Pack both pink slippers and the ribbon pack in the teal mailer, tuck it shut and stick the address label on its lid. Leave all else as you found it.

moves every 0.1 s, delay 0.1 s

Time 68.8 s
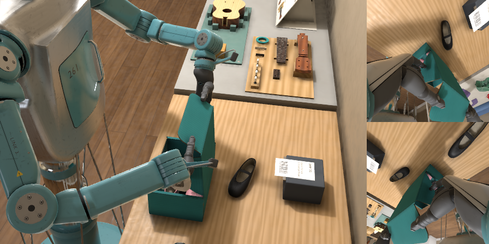C539 R506704466519515597493599486072t515487623i515605624m507543574e431673397 L516704516482515403501401484072t516512623i515394624m506456574e467678604

R488513503497494483500 L488513502497506483500t499500500
R489514502496494484500i501501500e483501495 L489514502497506484500
R490514502496494485500t499501501 L490514501498506485500
R491512502496495486500 L491513501499505486500
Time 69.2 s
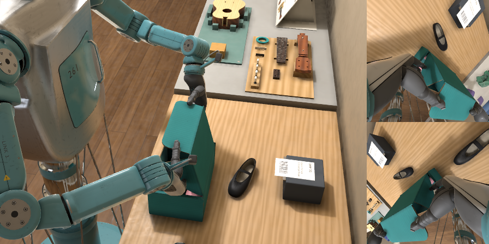C539 R501709467514516598518596481073t516487622i515605624m507543574e422674395 L510709517478517404476404489072t516513622i515396624m506456574e459680608

R492511502496495487500t499503501i501499500 L492511501499505486500t499498500i501496498
R493510502496495488500i501498500 L492509501499505487500i501495498
R494510502496496488500t500504501i501497500 L493509501499504487500t499497501
R494510502496496488500i501497501 L494510501499504487500
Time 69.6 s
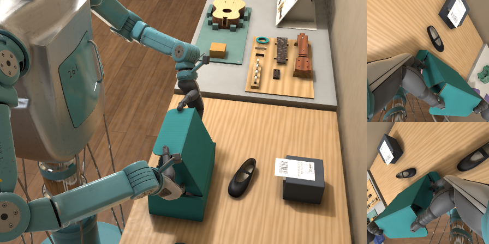C539 R497714467510520597538590477073t515486622i515605624m507543574e417674394 L507714518474521406456411493071t515513622i515396624m506456574e453681611

R495508502495496488500i501496502 L495509501500504487500t499498500
R499502499491497487500t499503501i501494502 L499503501504503485500
R503496497487498485500i501493502 L504496501507502482500i501495498
R505492496485499485500i501493502 L507491502509500480500t499497500
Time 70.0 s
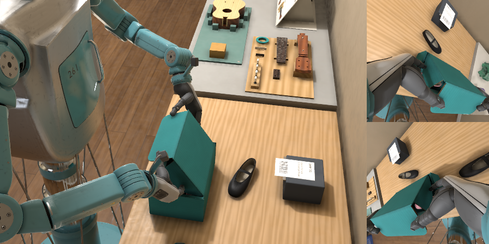C539 R495717467509527596555579472070t516488623i515602625m507543574e413675394 L505717519474528407439421494071t515512622i515395624m506456574e449681613

R505491496484500484500 L506490502508500479500t499496501
R505490498486498483500t498502500i501495501 L506491501506503479500t500496501i500498499
R505491500489495482500i500501500 L505492498504506479500i499500500
R506491501489493480500i499508498 L505491497503507478500i499500500
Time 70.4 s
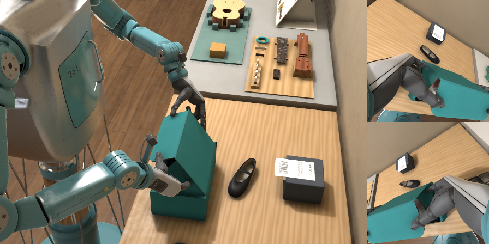C539 R497714466516545588571557458065t516489623i516595626m507543574e411675393 L508714520483544412418444487070t516511622i516394624m506456574e447681614

R505491501490493481500t499500499i499511497 L504491497502507479500
R504496503495491490500t499500499 L503496496500508488500t499497500
R504502504501489499500 L502503494499510500500
R506506505504488504500 L503506493498512506500t498498500
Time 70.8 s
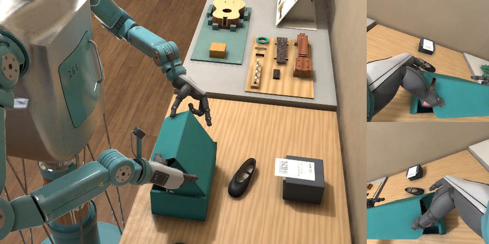C539 R499711466518551584586533462069t515490623i515604624m507543574e410675393 L509711518486551415405468496069t516509623i515394624m506456574e447680615

R505505504504489505500t500502501 L503506494498511505500
R502502502502493503500t500501501 L502503497499507503500
R500501501t501501501 L500501499
Rt501502500
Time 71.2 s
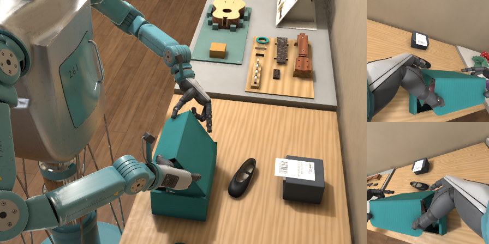C539 R501712468503548588589539476070t515490623i515606623m507543574e418670391 L510712516471548417408462510069t516509622i515394624m506456574e455676615

hold
hold
Rt500502500
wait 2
Lt497498500
hold
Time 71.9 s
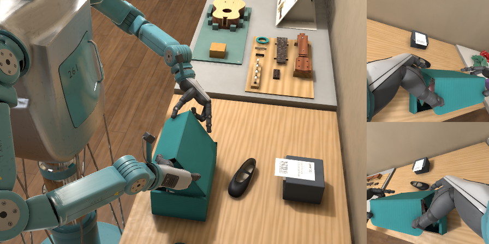C539 R500713468502548588589539476068t516491623i515606623m507543574e418671391 L509712516470548417408461510068t516509623i515394624m506456574e455676615

hold
hold
hold
hold
hold
hold
hold
hold
hold
hold
hold
Lt498499500
hold
hold
hold
hold
hold
hold
hold
hold
hold
hold
Rt500501500
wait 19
R503504500501500501500 L502504500500500501500
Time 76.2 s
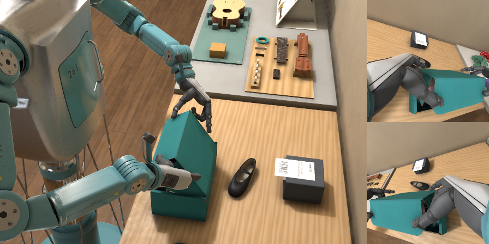C539 R500713468502548588589539476068t516492623i515606623m507543574e418671391 L509712516470548417408461510068t516508623i515394624m506456574e455676615

R505507500502499502500 L504508500500500502500e505499498
R507508500502499503500 L505509499500500503500
R507508500501499503500e510499501 L506509500500499503500
R506509500 L505509499t498499500
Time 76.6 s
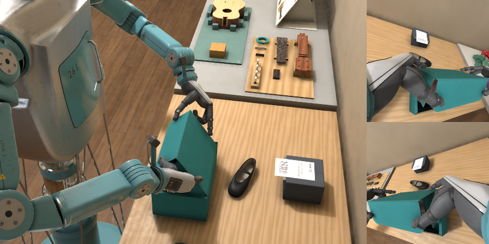C539 R502715468500546589588542478068t516492623i515606623m507543574e420671391 L511715516469547417410458510068t516508623i515394624m506456574e457676615

R505509499500500501500 L505509500500500501500
R505509499501500502500 L505509500500500502500
R504509499 L504509499
R500509500498500496500 L499509499500500495500i500501500
